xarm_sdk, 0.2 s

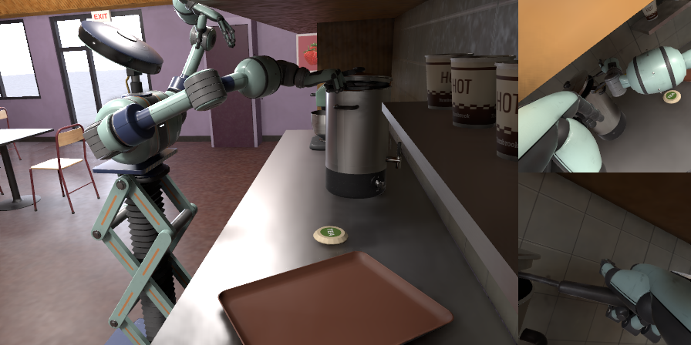R 743 24 1281, 66 6 -75, 70 -40 59, 0, tips 55 100 78, 22 36 66, 5 35 55, -12 38 47. L 303 100 1458, 0 0 -100, -100 0 0, 96, tips 15 12 123, 21 -106 124, 4 -106 125, -13 -107 122. Camera 718 -1185 1431, -20 93 -31, 98 20 -5
right.set_servo_cartesian([743.4, 23.7, 1281.1, 141.8, -17.8, 73.8])
right.set_gripper_position(0)
right.move_thumb(54.6, 99.9, 77.5)
right.move_index(21.9, 35.7, 66.4)
right.move_middle(5.4, 34.8, 54.7)
right.move_ring(-12.0, 38.0, 47.4)
left.set_servo_cartesian([302.5, 99.6, 1458.1, 180.0, 0.2, -89.9])
left.set_gripper_position(850)
left.move_thumb(15.1, 12.1, 123.1)
left.move_index(21.1, -105.6, 124.2)
left.move_middle(4.0, -106.2, 125.3)
left.move_ring(-12.5, -106.9, 121.5)

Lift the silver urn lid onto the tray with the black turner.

right.set_servo_cartesian([744.3, 28.4, 1282.4, 141.9, -19.0, 73.7])
right.move_thumb(54.4, 100.1, 77.4)
right.move_index(22.6, 38.7, 60.4)
right.move_middle(5.2, 38.6, 54.0)
right.move_ring(-11.8, 39.2, 47.4)
left.set_servo_cartesian([302.0, 99.7, 1458.2, 180.0, 0.1, -89.9])
